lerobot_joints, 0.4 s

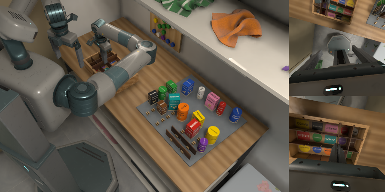R joints 80 11 -89 94 -100 89 -75, 573 37 78, 0 0 -100, 39 92 0, 3. L joints 110 11 -71 136 -60 90 -52, 284 12 339, 0 0 -100, 0 -100 0, 128. Torso joints 687. Base. Camera -333 -711 1177, 55 28 -79, 46 -89 0
{"right_j1.pos": 79.9, "right_j2.pos": 11.4, "right_j3.pos": -89.2, "right_j4.pos": 93.7, "right_j5.pos": -100.4, "right_j6.pos": 89.4, "right_j7.pos": -74.7, "right_grip.pos": 2, "left_j1.pos": 110.4, "left_j2.pos": 11.2, "left_j3.pos": -71.3, "left_j4.pos": 136.3, "left_j5.pos": -60.1, "left_j6.pos": 90.5, "left_j7.pos": -51.5, "left_grip.pos": 100, "t1.pos": 687.1, "forward.pos": 0.0, "left.pos": 0.0, "turn_left.pos": 0.0}

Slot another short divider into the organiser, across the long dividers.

{"right_j1.pos": 78.4, "right_j2.pos": 11.3, "right_j3.pos": -90.3, "right_j4.pos": 92.9, "right_j5.pos": -102.0, "right_j6.pos": 88.0, "right_j7.pos": -75.1, "right_grip.pos": 0, "left_j1.pos": 110.4, "left_j2.pos": 11.2, "left_j3.pos": -71.3, "left_j4.pos": 136.2, "left_j5.pos": -60.1, "left_j6.pos": 90.5, "left_j7.pos": -51.5, "left_grip.pos": 100, "t1.pos": 687.1, "forward.pos": 0.1, "left.pos": 0.0, "turn_left.pos": 0.0}
